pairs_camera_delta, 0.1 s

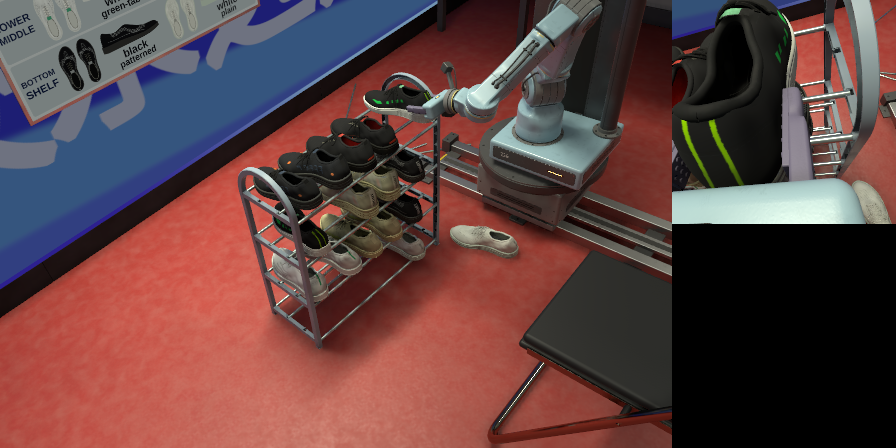R 255 -356 1762, -65 -21 73, 70 -53 47, 58. Base. Camera 1593, -10 -73 -67

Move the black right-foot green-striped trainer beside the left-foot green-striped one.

position x=+2 y=+0 z=-6 rotation rx=+0.4 ry=-0.6 rz=+0.2 grip=-9
